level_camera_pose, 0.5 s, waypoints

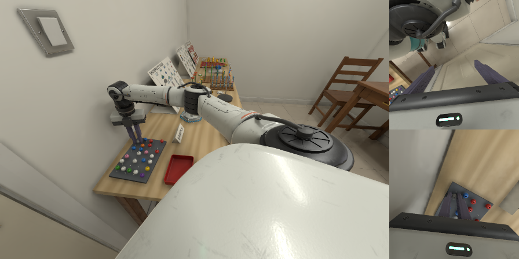R -281 462 474, -1 100 0, 99 1 17, 17. L -251 196 -269, 0 100 0, -50 0 -87, 128. Base. Head -60 39. Camera 486, 0 64 77, 100 0 0
R430616369499600500599501517017 L437549183500600500450500413128 B500500500 E500500

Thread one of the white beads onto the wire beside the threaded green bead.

R431609368500600500599500517014
